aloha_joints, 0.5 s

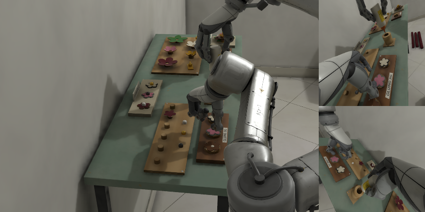R joints 63 73 -32 125 -100 84 -139, 497 -196 153, 0 0 -100, 92 39 0, 28, tips 15 27 134, 25 70 136, 6 72 135, -11 64 131. L joints 67 48 -62 135 57 -71 52, 510 4 43, -4 -3 -100, -65 76 0, 20, tips 16 -25 122, 17 -76 123, 7 -47 80, -11 -43 71. Torso joints 525. Camera 488 929 645, 14 -85 -51, -99 -13 -5
[1.167, 0.842, -1.090, 2.357, 0.994, -1.236, 0.903, 0.19, 0.016, -0.025, 0.122, 0.017, -0.076, 0.123, 0.007, -0.047, 0.080, -0.011, -0.043, 0.071, 1.095, 1.274, -0.559, 2.175, -1.745, 1.464, -2.423, 0.27, 0.015, 0.027, 0.134, 0.025, 0.070, 0.136, 0.006, 0.072, 0.135, -0.011, 0.064, 0.131, 0.525]

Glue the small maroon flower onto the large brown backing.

[1.251, 0.641, -1.102, 2.072, 0.903, -1.338, 1.123, 0.20, 0.015, -0.025, 0.122, 0.017, -0.077, 0.123, 0.007, -0.047, 0.080, -0.011, -0.043, 0.070, 1.096, 1.274, -0.559, 2.175, -1.745, 1.464, -2.422, 0.13, 0.017, 0.035, 0.133, 0.024, 0.063, 0.135, 0.006, 0.070, 0.135, -0.011, 0.064, 0.131, 0.525]
